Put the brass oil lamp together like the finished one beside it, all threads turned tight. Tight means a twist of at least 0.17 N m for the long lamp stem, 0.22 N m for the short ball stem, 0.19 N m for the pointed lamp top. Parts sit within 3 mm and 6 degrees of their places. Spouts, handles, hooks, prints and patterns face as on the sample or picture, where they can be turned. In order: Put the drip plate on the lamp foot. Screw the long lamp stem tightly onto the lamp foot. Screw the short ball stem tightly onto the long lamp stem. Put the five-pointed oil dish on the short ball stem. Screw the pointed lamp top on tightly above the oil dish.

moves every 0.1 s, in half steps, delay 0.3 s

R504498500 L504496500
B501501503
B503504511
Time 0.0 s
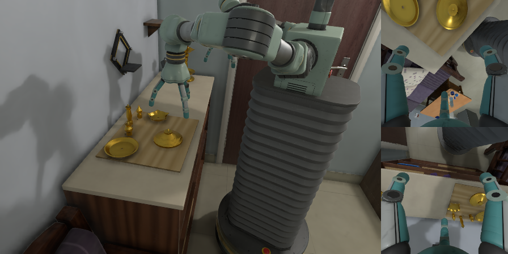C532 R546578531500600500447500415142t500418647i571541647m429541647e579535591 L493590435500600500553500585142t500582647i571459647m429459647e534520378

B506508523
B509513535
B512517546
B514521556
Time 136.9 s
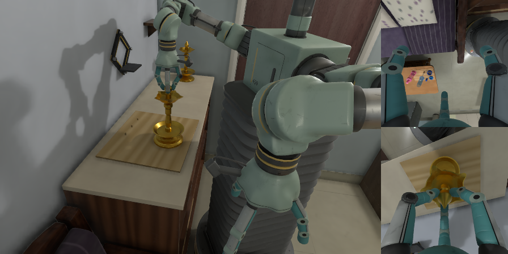C532 R485589467500600500415500448024t500481646i518510646m483510646e491526537 L535591317500600500474500597142t500582647i571459647m429459647e604520307

R501500504500544500500i481490489m519491490
R500498502500588500500t500514494i482490490m518491491
R500498502500626500500t500513494i482491491m517491491
R500498502500638500500
R500498502500640500500i482492491m516491492
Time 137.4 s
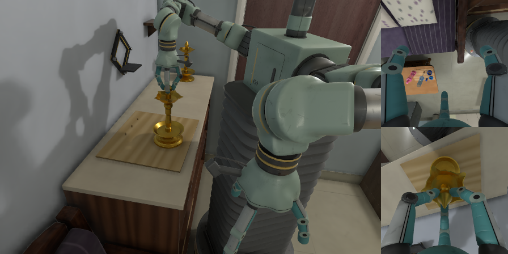C532 R485589467500600500410500457024t500481646i518509646m483510646e491526537 L535591317500600500474500597142t500582647i571459647m429459647e604520307

R500498502500640500500m516492492
R500498502500640500500
R501498504500640500500
R501498504500640502500
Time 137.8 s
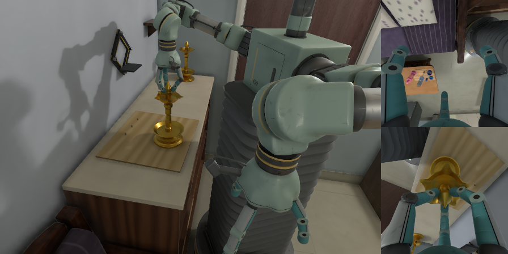C532 R485589467500600500405500531024t500480646i518509646m483510646e490529537 L535590317500600500474500597142t500582647i571459647m429459647e604520307

R501498504500640500500
R501498504500640500500
R501498504500640500500
R501498504502640500500
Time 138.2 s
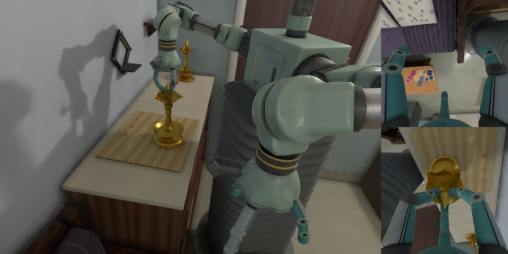C532 R485589467500600500455500589024t500480646i518510646m483510646e490532537 L535591317500600500474500597142t500582647i571459647m429459647e604520307

R501498504502640500500
R501498504500642500500
R501498504500642500500
R503498503500640500500
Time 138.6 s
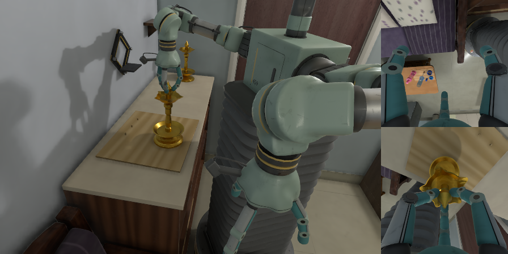C532 R485589467500600500532500595024t500481646i518510646m483510646e489536537 L535591317500600500474500597142t500582647i571459647m429459647e604520307

R503498503500640500500
R503498503502640500500
R503498503502640500500
R503498503502640500500
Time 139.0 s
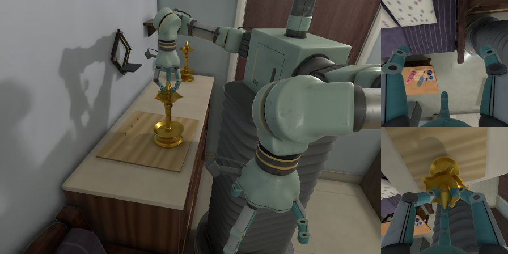C532 R485589467500600500594500534024t500481646i517510646m483510646e488541537 L535591317500600500474500597142t500582647i571459647m429459647e604520307

R503498503500640500500
R503498503500640502500
R502498501500640502500
R502498501500640500500
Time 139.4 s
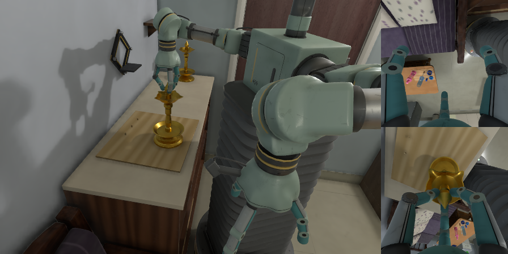C532 R485589467501600500594500466024t500481646i518510646m483510646e487544536 L535591317500600500474500597142t500582647i571459647m429459647e604520307

R502498501500640500500e493542487 Le492498500
R500498502500640500500
R502500501500634500500t500509496i487494494m512493494
R500500502500600500500t500503499i495498498m504498498
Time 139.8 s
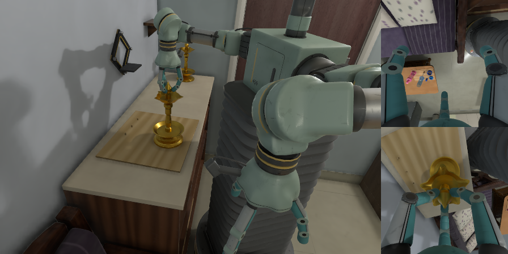C532 R485589467500600500541500409024t500481646i518510646m483510646e486549535 L535590317500600500474500597142t500582647i571459647m429459647e604520307

R502500501500560500500t500499500i500501500m499500500
Rt500498500i502501500m498501500
Rt500497500i502502500m497502500
Rt500496500i503502500m497502500
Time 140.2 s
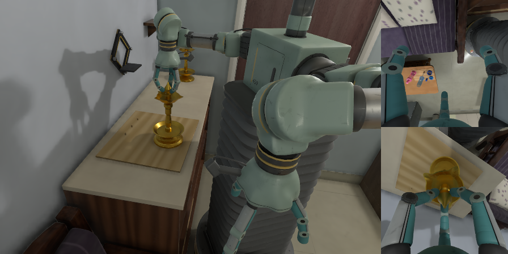C532 R485589467500600500474500404025t500480646i518510647m482511646e485555533 L535590317500600500474500597142t500582647i571459647m429459647e604520307

Rt500491500i507504500m493504500
Rt500493500
hold
hold
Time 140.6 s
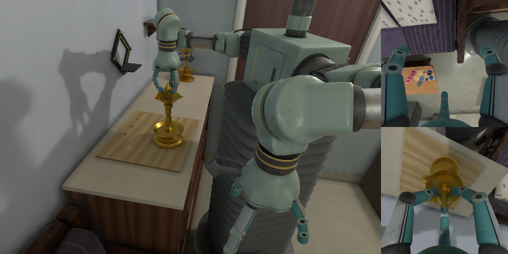C532 R485590467500600500468500405033t500476646i521512647m479512646e485556532 L535591317500600500474500597142t500582647i571459647m429459647e604520307

R501498504500456500500
R501498504500412500500
R501498504500376500500
R503498503500364500500
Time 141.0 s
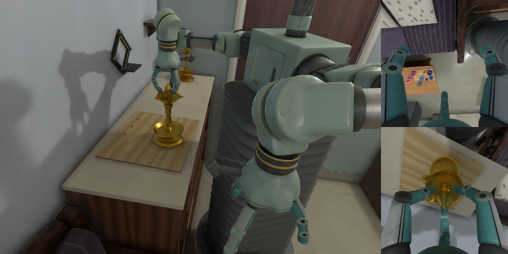C532 R485590467500600500468500405045t500470646i527515647m474515646e485556532 L535590317500600500474500597142t500582647i571459647m429459647e604520307

R503498503498362500500
R502498501498360500500
R502498501500360500500
R500498502500360500500
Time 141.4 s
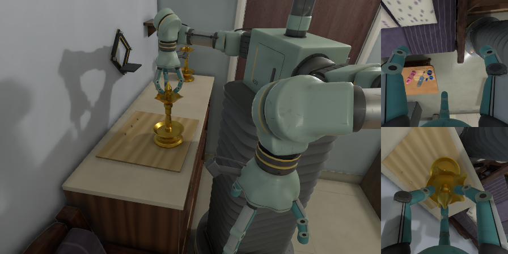C532 R485590467500600500542500409045t500470646i527515647m474515646e486550534 L535590317500600500474500597142t500582647i571459647m429459647e604520307

R501498504500360500500
R501498504500360498500
R503498503500360500500
R502498501500360500500
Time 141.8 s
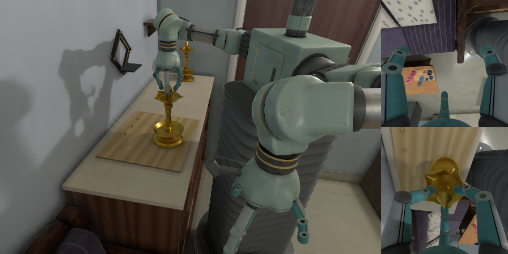C532 R485590467500600500590500457045t500470646i527515647m474515646e486546535 L535590317500600500474500597142t500582647i571459647m429459647e604520307

R502496501498360500500
R502496501500360500500
R503498503500360500500
R503498503500360500500
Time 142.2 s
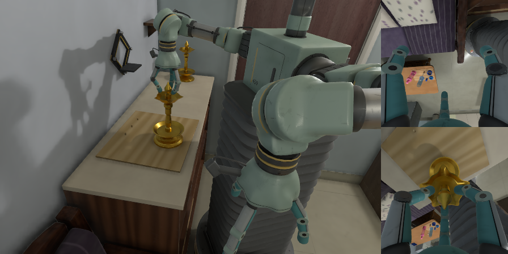C532 R485590467500600500594500535045t500470646i527515647m474515646e487541537 L535590317500600500474500597142t500582647i571459647m429459647e604520307

R503498503498360500500
R501498504498360499500
R500498502498360500500
R500498502500360500500
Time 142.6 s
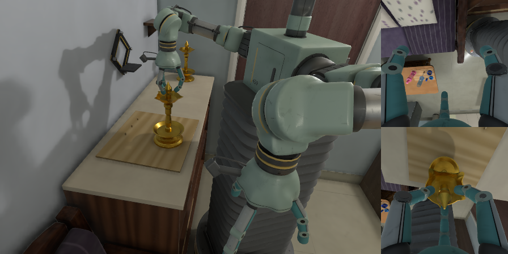C532 R485590467500600501541499591045t500470646i527515647m474515646e488536537 L535590317500600500474500597142t500582647i571459647m429459647e604520307

R502498501500360500500
R503498503500360500500
R502498501500360500500
R503498503500360500500
